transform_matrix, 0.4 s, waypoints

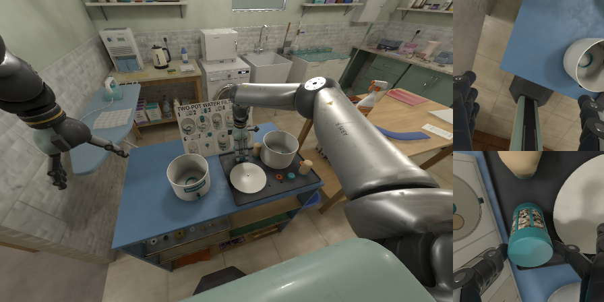R 671 -240 944, 0 -1 -100, -100 10 0, 50, tips 0 -32 145, 23 89 140, 0 35 146, -23 89 140. L 485 260 1187, 0 1 -100, 35 -94 -1, 126, tips 0 76 145, 23 -74 147, 0 -74 147, -23 -74 147. Base. Head -16 46. Camera 134 -22 1517, 67 -19 -72, -27 -96 0
right matrix: -0.096 -0.995 0.003 0.671 -0.995 0.095 -0.005 -0.240 0.005 -0.003 -1.000 0.944; gripper: 0.050; thumb: 0.000 -0.032 0.145; index: 0.023 0.089 0.140; middle: 0.000 0.035 0.146; ring: -0.023 0.089 0.140
left matrix: 0.937 0.349 0.000 0.485 0.349 -0.937 0.006 0.260 0.003 -0.006 -1.000 1.187; gripper: 0.126; thumb: 0.000 0.076 0.145; index: 0.023 -0.074 0.147; middle: 0.000 -0.074 0.147; ring: -0.023 -0.074 0.147
base: 0.000 0.000 0.000
head: -0.276 0.803

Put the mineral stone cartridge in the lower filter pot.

right matrix: -0.096 -0.995 0.001 0.670 -0.995 0.096 -0.007 -0.248 0.007 -0.001 -1.000 0.970; gripper: 0.035; thumb: 0.000 -0.024 0.143; index: 0.023 0.083 0.142; middle: 0.000 0.023 0.144
left matrix: 0.937 0.349 0.000 0.485 0.349 -0.937 0.007 0.260 0.003 -0.006 -1.000 1.187
